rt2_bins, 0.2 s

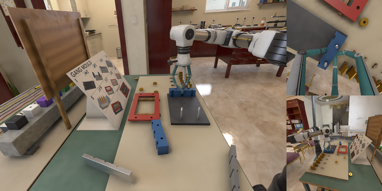R 327 -462 54, -1 0 -100, -20 -98 0, 19, tips 0 -30 198, 4 7 195, -5 7 196. Base. Camera 605 230 417, -8 -88 -47, -99 12 -6

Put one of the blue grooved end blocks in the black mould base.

0 128 128 126 127 128 128 217 128 122 132 128 133 130 128 134 130 128 128 128
